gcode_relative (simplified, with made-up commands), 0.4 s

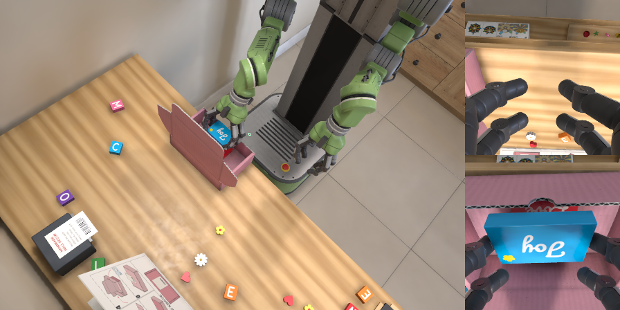R 574 -3 91, 40 1 -91, -3 100 0, 82, tips 19 -50 146, 18 49 146, -18 42 146, -18 -42 147. L 487 262 190, 31 1 -95, -2 100 0, 28, tips 18 22 147, 18 -22 146, -18 -22 146, -18 22 146. Base. Camera 1057 355 1140, -39 -24 -89, -70 70 13

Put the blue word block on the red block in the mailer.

T1 G91 G1 X10.0 Y-0.2 Z-43.0 A-0.1 B0.3 C0.0 S66.6
T2 G91 G1 X0.2 Y0.3 Z-0.2 A0.0 B0.0 C0.0 S28.0
